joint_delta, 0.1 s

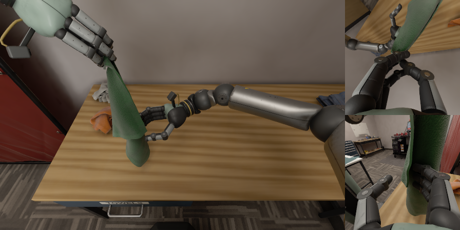R joints 72 34 -88 96 -28 52 143, 428 90 1029, -49 86 -13, 87 49 -1, 44, tips 0 -32 145, 23 30 147, 0 30 147, -23 30 146. L joints 139 60 -95 117 -68 40 41, 465 155 1273, 24 -55 -80, 64 71 -30, 0, tips 0 2 142, 23 6 142, 0 -15 150, -23 8 141. Torso joints 719. Base. Head 0 49. Camera 133 1 1443, 66 0 -75, 0 -100 0

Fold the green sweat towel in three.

R503501492504510498505499t500500500i500500500m500500500r500500500 L500500500501500499500500t500485491i500501499m500523490r500500500 B500500500 E500501
